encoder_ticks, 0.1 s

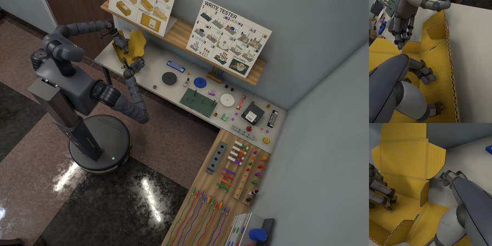R joints 14 29 -39 122 2 -61 100, 517 -61 830, 36 68 -64, 88 -47 -1, 96, tips 15 -37 106, 21 130 107, 4 130 108, -12 130 104, -31 124 85. L joints 72 26 -81 66 109 -65 -78, 592 61 818, 13 -5 -99, 28 96 -1, 40, tips 15 -20 124, 23 -73 125, 6 -75 125, -10 -40 66, -22 -39 60. Torso joints 631. Base. Camera -424 -790 2324, 42 9 -90, 44 -89 12
2211,2381,1602,3432,2065,1354,3183,96,15,-37,106,21,130,107,4,130,108,-12,130,104,-31,124,85,2873,2340,1131,2803,3291,1303,1162,40,15,-20,124,23,-73,125,6,-75,125,-10,-40,66,-22,-39,60,631,0,0,2048

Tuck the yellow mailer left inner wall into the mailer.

2228,2362,1595,3417,2067,1334,3177,96,15,-37,106,21,130,107,4,130,108,-12,130,105,-31,125,84,2862,2333,1125,2787,3285,1308,1151,45,15,-19,124,25,-84,127,6,-75,125,-10,-40,67,-22,-39,60,630,0,0,2048
